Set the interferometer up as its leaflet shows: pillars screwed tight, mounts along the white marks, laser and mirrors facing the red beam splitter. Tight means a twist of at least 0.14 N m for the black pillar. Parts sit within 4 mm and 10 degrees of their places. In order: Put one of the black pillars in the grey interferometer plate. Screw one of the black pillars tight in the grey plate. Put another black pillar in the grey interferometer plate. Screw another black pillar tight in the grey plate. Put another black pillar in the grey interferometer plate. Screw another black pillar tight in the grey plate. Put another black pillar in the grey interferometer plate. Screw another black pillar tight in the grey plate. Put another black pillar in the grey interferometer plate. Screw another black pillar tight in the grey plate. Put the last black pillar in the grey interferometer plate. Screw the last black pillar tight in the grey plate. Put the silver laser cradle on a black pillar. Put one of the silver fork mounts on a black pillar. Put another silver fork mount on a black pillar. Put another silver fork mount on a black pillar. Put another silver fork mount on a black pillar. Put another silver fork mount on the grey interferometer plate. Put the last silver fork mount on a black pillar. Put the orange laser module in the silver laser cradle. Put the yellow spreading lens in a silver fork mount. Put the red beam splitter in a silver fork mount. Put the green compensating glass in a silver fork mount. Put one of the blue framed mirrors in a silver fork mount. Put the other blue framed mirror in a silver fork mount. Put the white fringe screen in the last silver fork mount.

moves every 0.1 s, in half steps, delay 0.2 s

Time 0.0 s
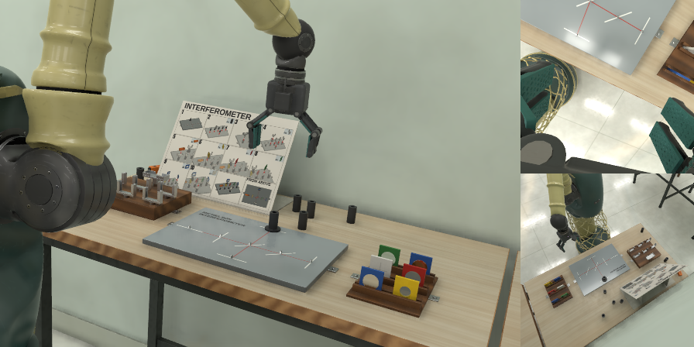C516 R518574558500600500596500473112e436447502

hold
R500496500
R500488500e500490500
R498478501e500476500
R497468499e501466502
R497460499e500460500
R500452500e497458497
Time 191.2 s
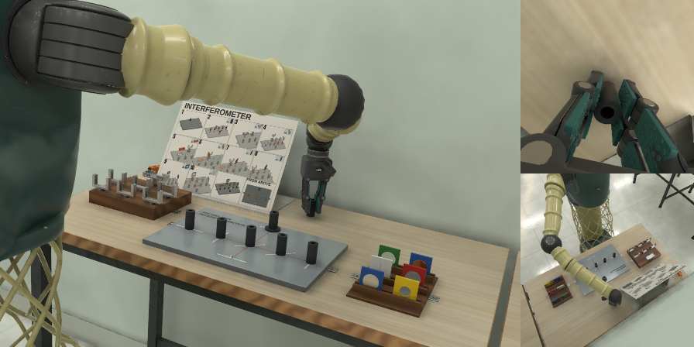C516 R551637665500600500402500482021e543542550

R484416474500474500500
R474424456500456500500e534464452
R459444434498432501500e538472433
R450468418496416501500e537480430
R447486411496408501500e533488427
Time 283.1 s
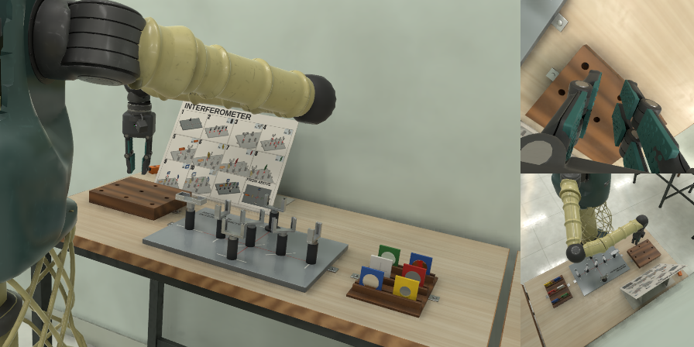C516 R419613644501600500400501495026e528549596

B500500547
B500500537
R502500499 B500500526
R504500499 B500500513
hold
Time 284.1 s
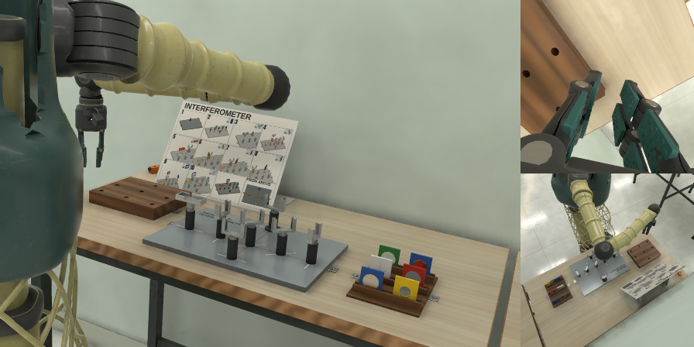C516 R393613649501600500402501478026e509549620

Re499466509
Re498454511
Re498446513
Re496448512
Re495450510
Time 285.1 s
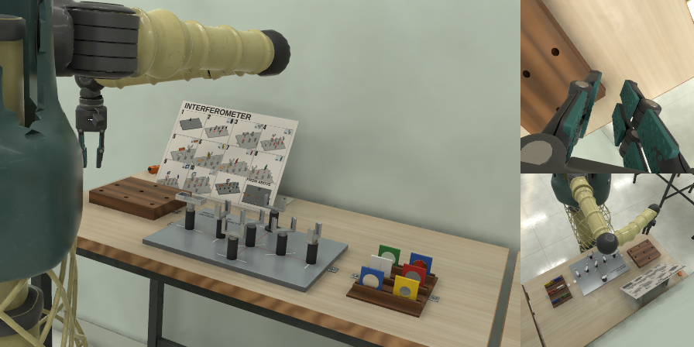C516 R393613649501600500402501478026e506526626

hold
Re481424511
Re466404516
R498496501e470422511
Re475442507
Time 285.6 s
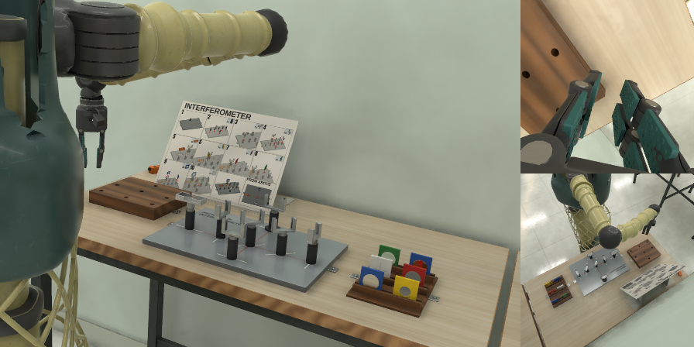C516 R393613649500600501403501478026e504516628

R502498499e475444507
Re470444506
R500500500e470446506
Re468444505
Re463442505
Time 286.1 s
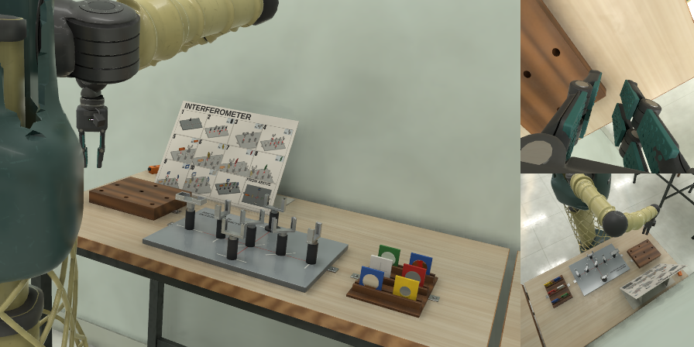C516 R393613649500600500402501478026e495495630

R500498500e463448503
hold
hold
R500500500
hold
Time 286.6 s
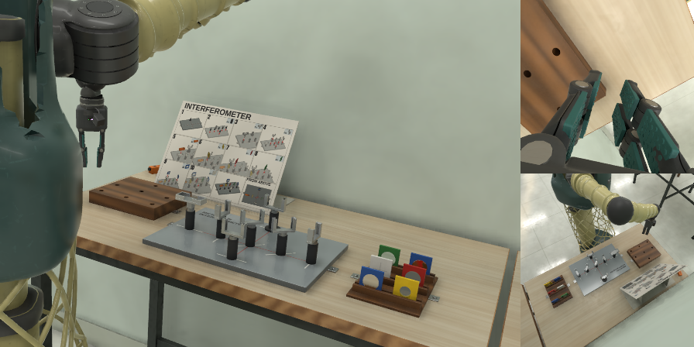C516 R393613649501600500403501478026e488485631

hold
R503502516500506500530
R510504535500512500500
R518508555500518500500
R524512574500524500500
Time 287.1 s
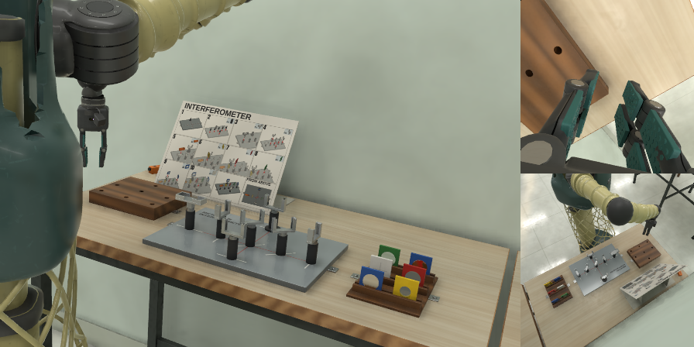C516 R394614653501600500402501482054e489486631

R529514594500530500500
R534516607502534499500
R535516611502534499500
R536516613502536499500
R534516613502536499500
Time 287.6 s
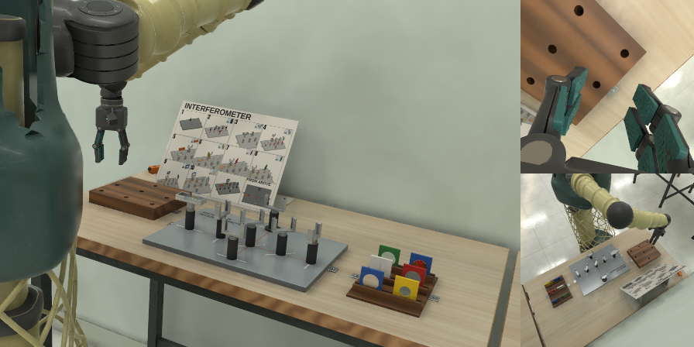C516 R403618679501600500401501511056e489491632

R534518613503536501500
R536518614503536501500
R536516614502536499500
R534516613502536499500
R534516613504536499500
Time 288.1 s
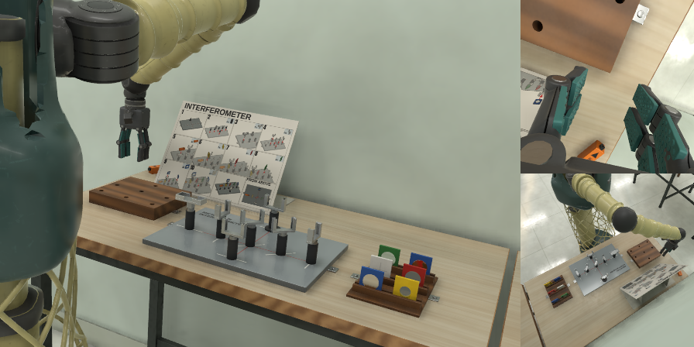C516 R412622707500600499409500541056e485498636

R536516613504536499500
R532516609502534499500
R527514594502530499500
R524512579504526499500
R516508558504520499500
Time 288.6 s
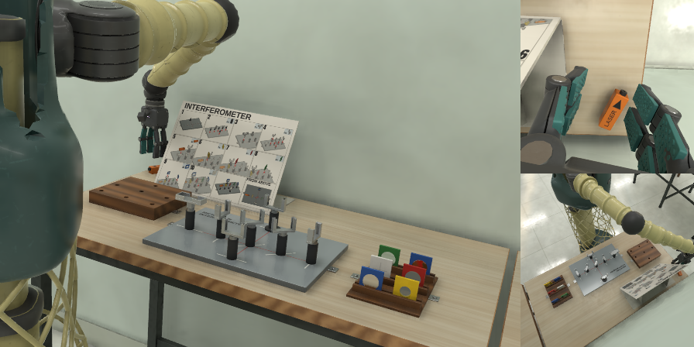C516 R422627738500600498427501569056e473512643

R509504537502512499500
R505502520502506499500
hold
hold
hold
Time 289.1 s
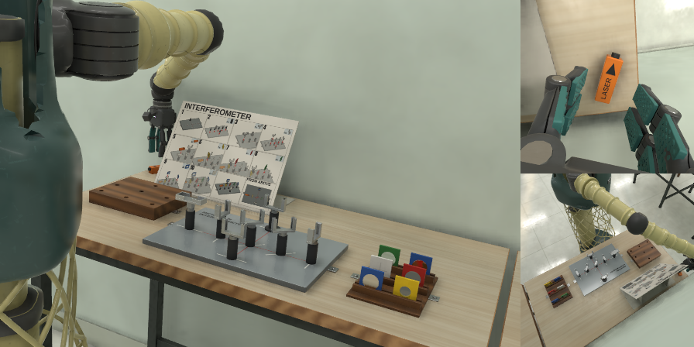C516 R426629749500600501438500578056e464521646

R500512500
R497528499
R497546497496496501500
R497550499
R499542498
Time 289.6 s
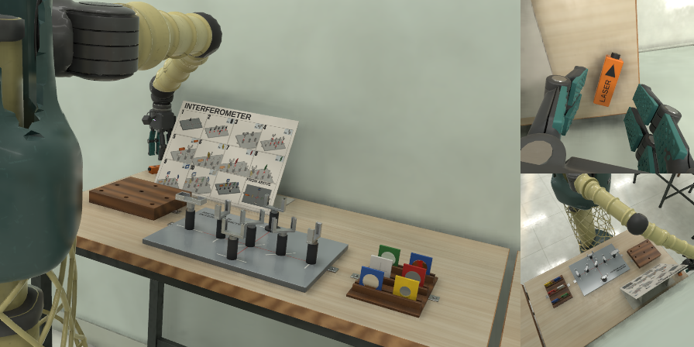C516 R425634749501600501437499578056e462524646

R499532498
R497518499
hold
hold
hold
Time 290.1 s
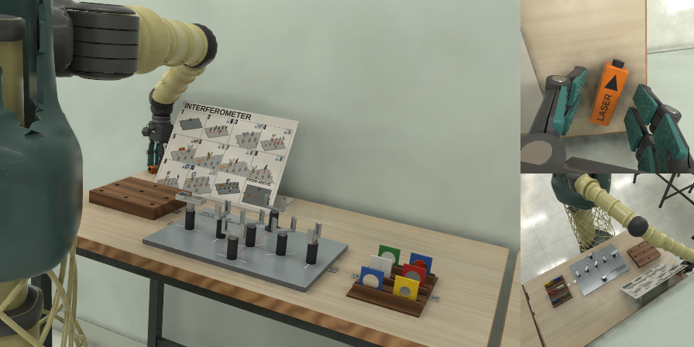C516 R426642749500600500436500577056e460530647

R500498500500500500460
R498500501500500500460
R499498498498500501460
R499498498498500501463
hold
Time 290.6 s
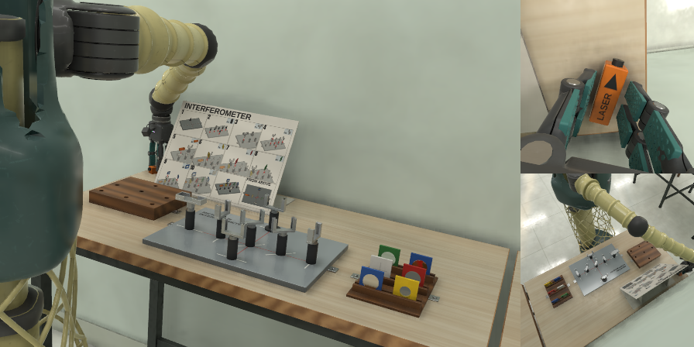C516 R426642749500600500436500577023e460530647

hold
R500490500
R500472500
R499446498500498500500
R499422496
R496410489500496500500
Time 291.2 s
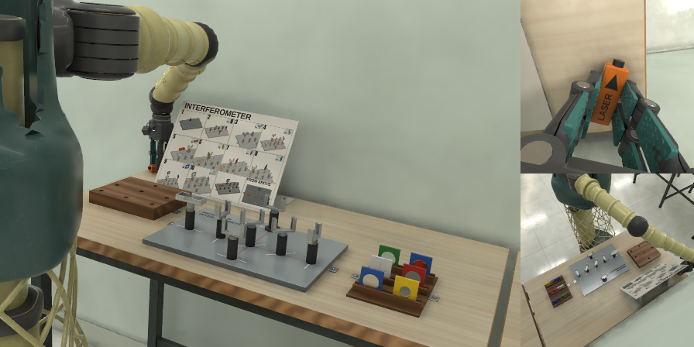C516 R426639749500600500436500577023e461528647

R493406481497494499500
R488408466497488499500
R483414447498480501500
R476432421498470501500
R470458398498462501500
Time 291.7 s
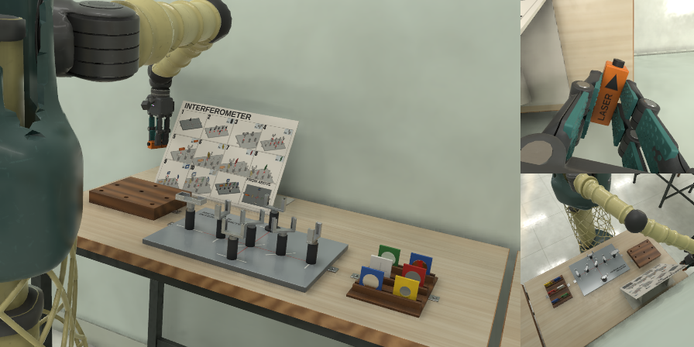C516 R424616745500600500432500573023e469510644

R467480382497456499500
R467494376497452499500
R478500372496450501500
R495500372496448501500
R514500372496446501500
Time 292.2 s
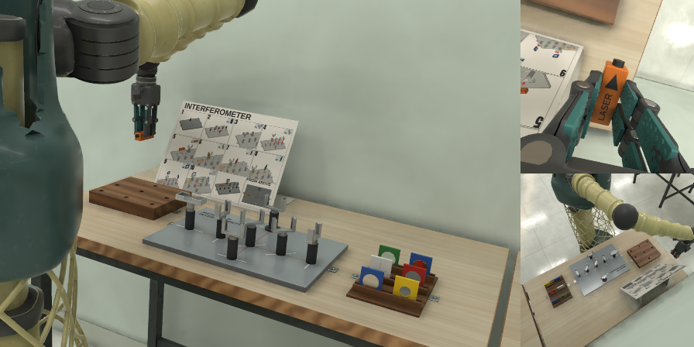C516 R416606717501600501410500544023e485494635

R529500373496446499500
R546500380497448499500
R557500386498450501500e591504434
R567500389496452501500e597512425
R574500391497452499500e596514417
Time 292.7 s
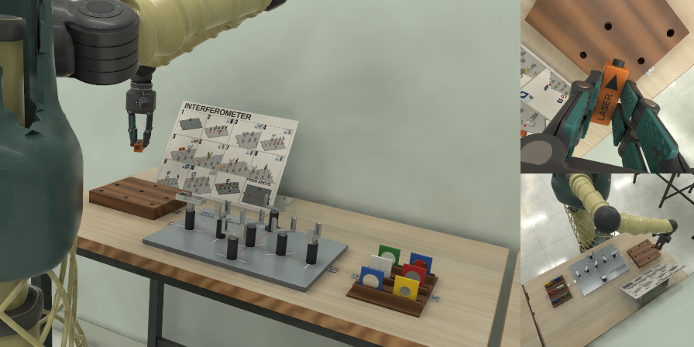C516 R422605680500600501400500490023e511489617

R574500393497452499500
R574502393497452499500
R573500395497454499500
R572500398497454499500
R568500404497456499500
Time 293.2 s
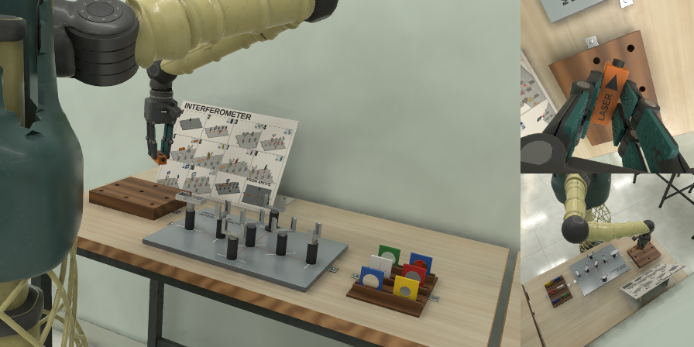C516 R440605654500600501413500451023e531493597

R561502415497462499500
R554502424497466499500
R549504429497468499500
R546508433499470498500
R539512442499474498500
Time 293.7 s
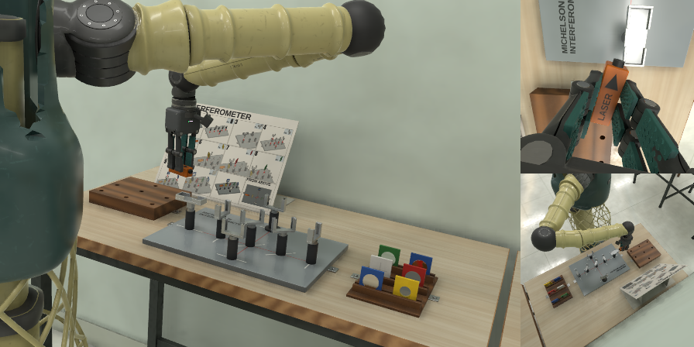C516 R459605627499600500440500420023e555515558

R528518458499482498500
R513518478497490499500
R506510492
hold
hold
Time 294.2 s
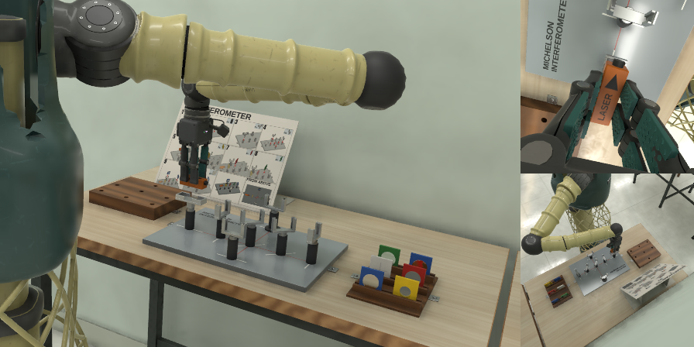C516 R467609616500600500455500411023e559531541

hold
hold
R496500499
R494498500
hold
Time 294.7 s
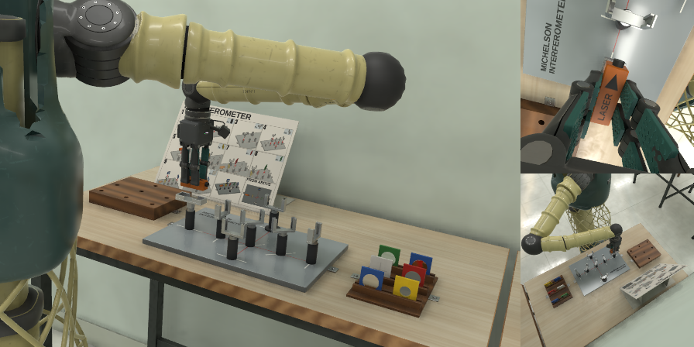C516 R467609616500600499455499411023e559531541

hold
hold
R497506499506498494500
R497514499511498490500
R495518498513498489500
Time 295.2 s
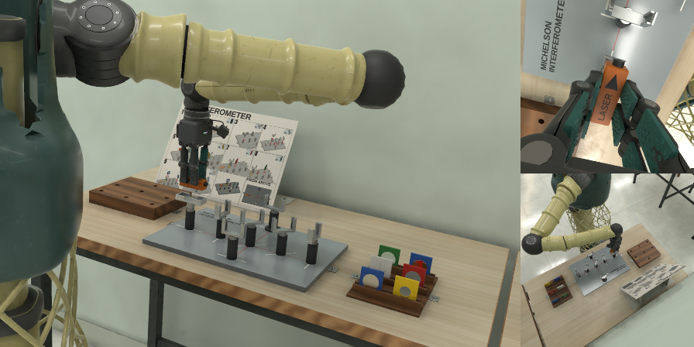C516 R467610616502600501455502411023e558529543

R495520498513500489500
R497520499508500493500
R497516499
R495510498
R492504496
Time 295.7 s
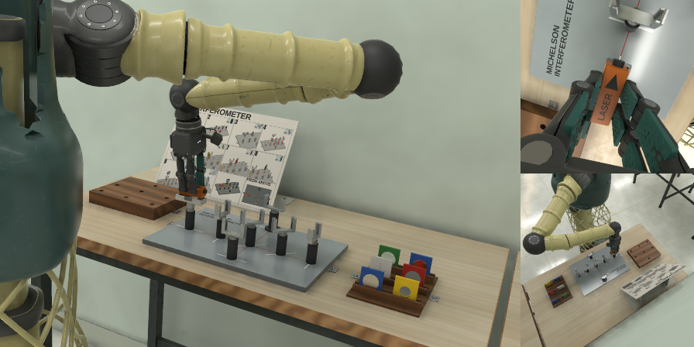C516 R466615615509599509456512411023e558525547

R490504497499500503500
R493504498495500504500
R500502500492500507500
R503504501489500510500
R503508503489500510500
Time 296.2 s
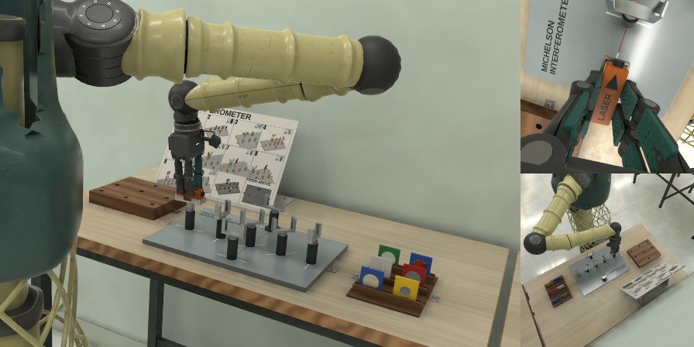C516 R465616615506600506456508411023e557525548

R504508505492500507500
R503504503
R503502501
hold
hold
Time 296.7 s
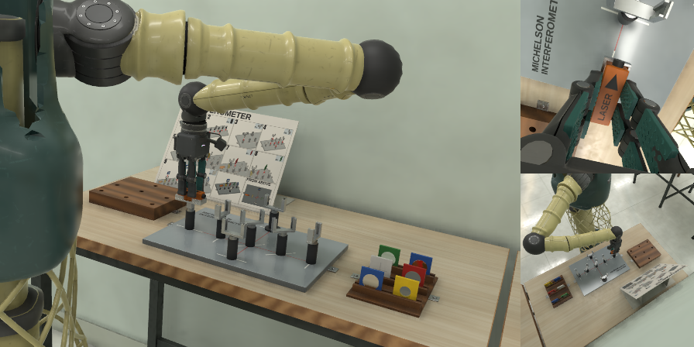C516 R466617616500600500456500410023e558526547

R500504500499500498514
R500504500499500498512
hold
R500498500502500499500
R499488498
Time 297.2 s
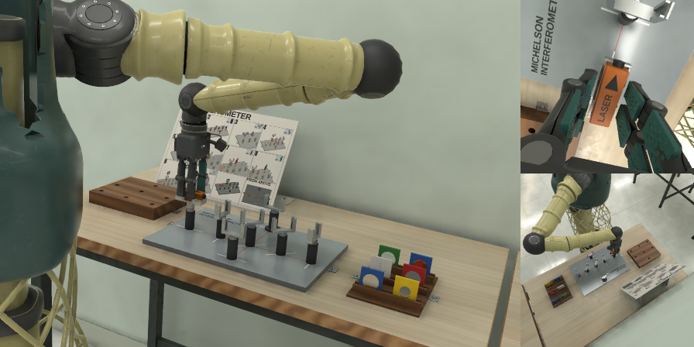C516 R466618616501600500456500410036e558525547

R497474499
R497466499
R498466501
R500476500
R500488500
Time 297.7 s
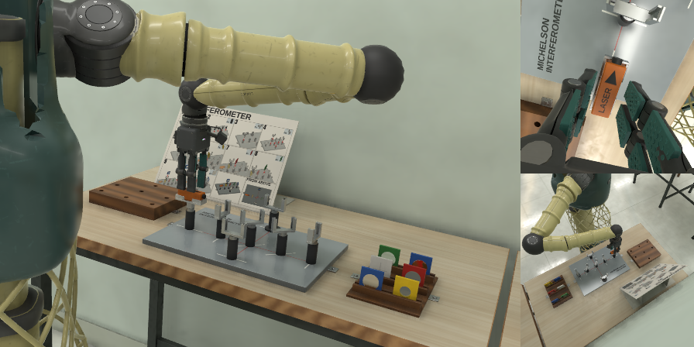C516 R466612616501600501456501410036e558528544

hold
hold
hold
R499500498 B500500498
B498500491
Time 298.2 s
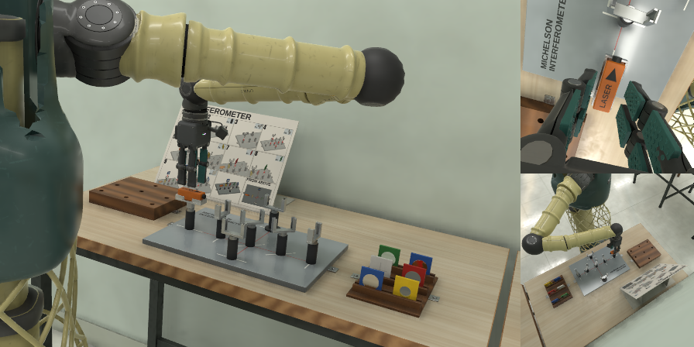C516 R466610616501600501456501410036e558529543

B496500480
R501498496 B495500469
B494500459
B492500450
R500498500 B491501442
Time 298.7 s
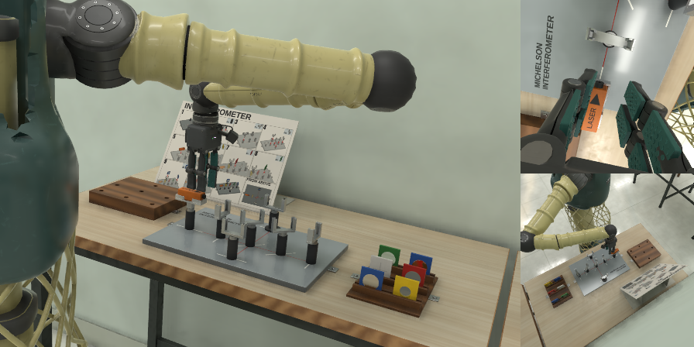C516 R475610607501600500449501414036e561529531

R501498497 B490501435
B488501430
B487501426
B487501423
B487501422
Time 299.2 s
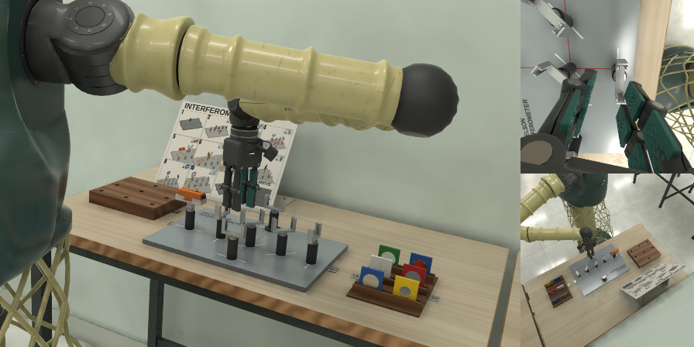C516 R500610575501600500430501429036e564530482

B488501423
B488501425
R498500501 B488501428
B489501433
B490501439
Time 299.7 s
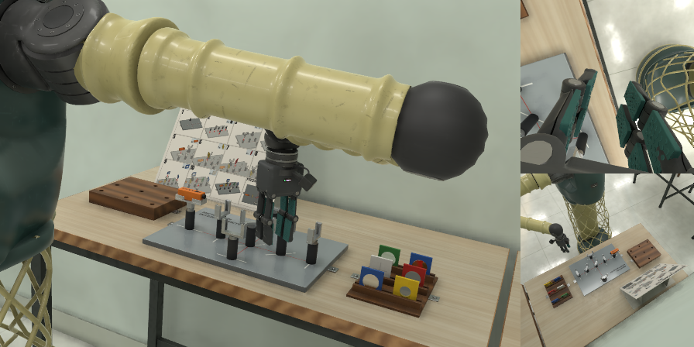C516 R519610524501600500411501455036e548530410

B491501447
B493501456
B494500465
R499500504 B496500475
B498500485
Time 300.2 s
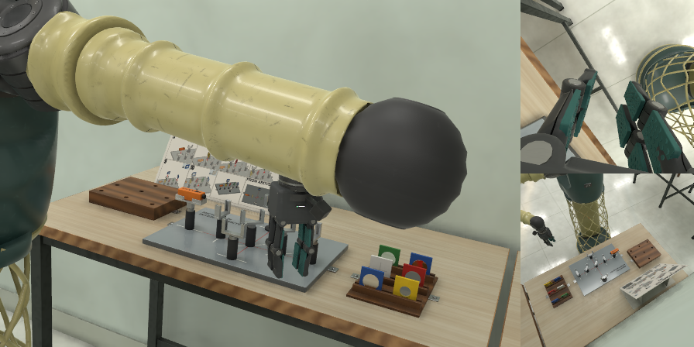C516 R522610492501600500404501472036e529530375

R500500506
R499500504
hold
hold
R512502511500494500504
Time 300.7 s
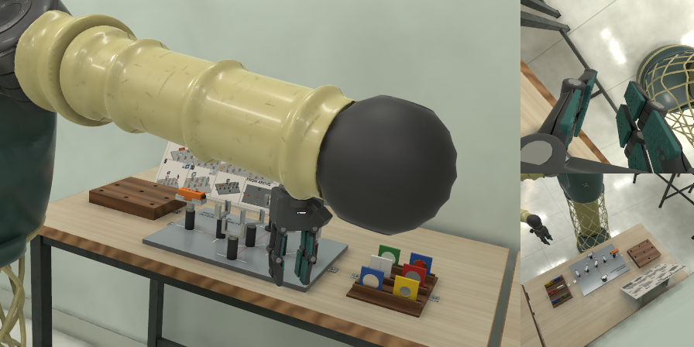C516 R522610489501600500403501475036e527529371

R532504525500488500500
R553508541500482500500
R567510552500476500500
R583512562500470500500
R594512568500466500500
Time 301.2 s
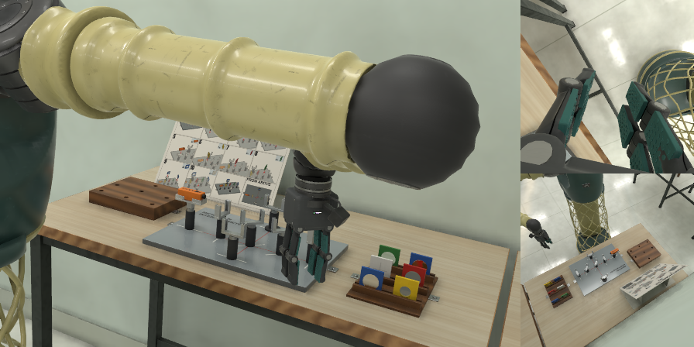C516 R533612497501600500408501462040e536516383

R599512575500464500500
R599514575500464500500
R601514575502464499500e532470601
R601514575502464499500e527484594
R598516573502464499500
